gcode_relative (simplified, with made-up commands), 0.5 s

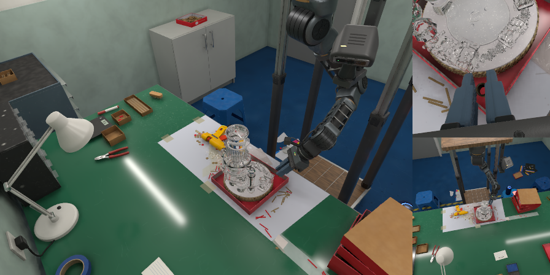R 500 95 75, 45 -43 -78, -69 -73 1, 15. Camera 1151 501 930, -44 -61 -66, -76 64 -9

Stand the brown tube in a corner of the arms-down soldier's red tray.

G91 G1 X0.3 Y-3.5 Z-36.0 A0.4 B-0.1 C-0.5 S13.7
